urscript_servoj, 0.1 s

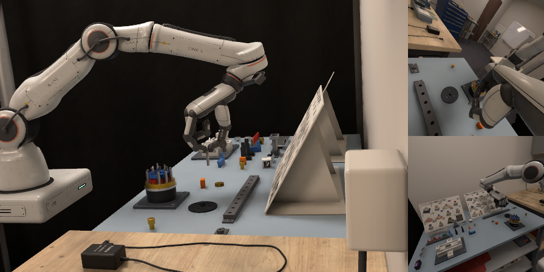R joints -14 47 60 -75 150 101, 609 61 130, -7 -6 -100, -86 -50 10, 0, tips 24 54 155, 27 77 157, 9 64 89, -14 61 79, -31 59 72. Torso joints 506. Base. Camera 948 -1182 424, -26 95 -19, 96 25 -9
servoj([-0.2373, 0.8190, 1.0471, -1.3087, 2.6183, 1.7582])
rq_move(255)
set_thumb([0.024, 0.054, 0.155])
set_index([0.027, 0.077, 0.157])
set_middle([0.009, 0.064, 0.089])
set_ring([-0.014, 0.061, 0.079])
set_little([-0.031, 0.059, 0.072])
set_torso([0.506])
set_base([0.000, 0.000, 0.0000])

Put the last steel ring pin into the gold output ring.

servoj([-0.1481, 0.7010, 1.2257, -1.1365, 2.6027, 1.9862])
set_thumb([0.025, 0.063, 0.151])
set_index([0.028, 0.069, 0.153])
set_little([-0.030, 0.059, 0.072])
